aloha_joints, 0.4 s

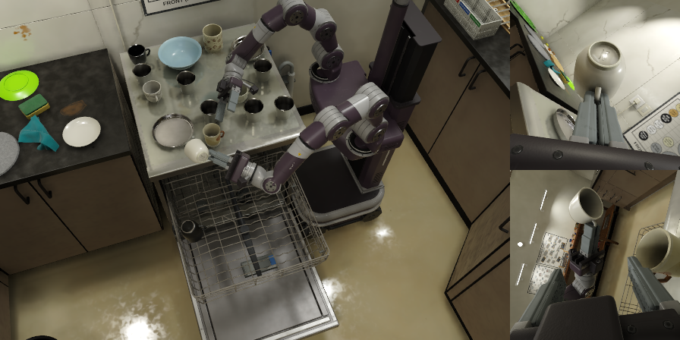R joints -2 18 19 101 -73 -65 98, 543 19 997, 45 88 -13, 42 -34 -84, 83. L joints 15 13 66 55 -53 -76 -97, 636 165 987, 77 -60 25, -56 -44 70, 6. Torso joints 522. Base. Camera 752 1006 2241, -16 -50 -85, -95 31 0
[0.264, 0.229, 1.154, 0.952, -0.926, -1.318, -1.699, 0.06, -0.029, 0.310, 0.331, 1.757, -1.274, -1.135, 1.719, 0.88, 0.522, 0.000, 0.000, 0.000]

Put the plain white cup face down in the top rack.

[0.344, 0.410, 1.026, 0.848, -1.180, -1.086, -1.682, 0.00, -0.178, 0.136, 0.339, 1.888, -1.169, -0.735, 1.592, 0.88, 0.522, 0.000, 0.000, 0.000]
